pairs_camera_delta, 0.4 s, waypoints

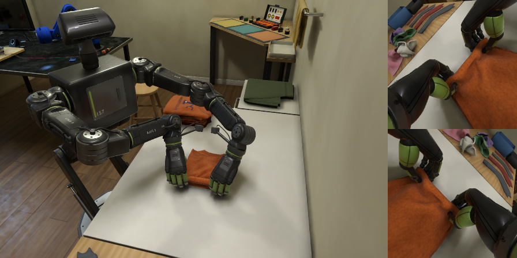R -36 191 1072, 14 75 64, 7 64 -77, 4, tips 17 43 120, 21 63 125, 4 62 124, -13 61 122, -28 62 109. L 88 210 1041, -3 73 68, 60 -53 60, 4, tips 17 -43 120, 21 -63 125, 4 -62 124, -13 -61 122, -28 -62 109. Base. Camera 776, -2 -83 -56

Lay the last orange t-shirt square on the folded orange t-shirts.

R: position x=+0 y=-1 z=+2 rotation rx=+0.1 ry=+0.0 rz=+0.1 grip=-4 thumb thumb_x=+1 thumb_y=+16 thumb_z=-8 index index_x=-1 index_y=-16 index_z=-5 middle middle_x=+0 middle_y=-6 middle_z=-2 ring ring_x=+0 ring_y=-2 ring_z=+0 little little_x=+0 little_y=-2 little_z=+0 | L: position x=+3 y=-1 z=+2 rotation rx=+0.1 ry=+0.0 rz=-0.1 grip=-4 thumb thumb_x=+1 thumb_y=-16 thumb_z=-7 index index_x=-1 index_y=+17 index_z=-5 middle middle_x=+1 middle_y=+8 middle_z=-2 ring ring_x=+0 ring_y=+3 ring_z=+0 little little_x=+0 little_y=+3 little_z=+0 | base forward=+0 left=+0 turn_left=+0.0
